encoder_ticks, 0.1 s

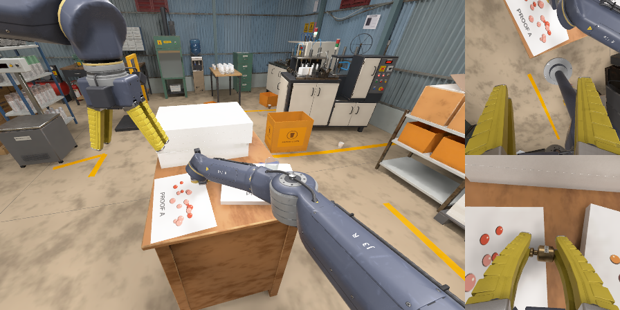R joints 78 -20 -102 45 -145 60 -135, 739 300 43, 60 26 -75, 39 -92 0, 41. L joints -20 131 39 120 -81 98 -152, 418 323 399, 0 0 -100, 18 -98 0, 110. Camera 107 19 620, 82 18 -55, 21 -98 0
2940,1818,892,2565,403,2728,511,41,1819,3536,2494,3411,1128,3163,323,110

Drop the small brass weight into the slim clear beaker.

2984,1853,903,2633,409,2770,513,32,1819,3536,2494,3411,1128,3163,323,110
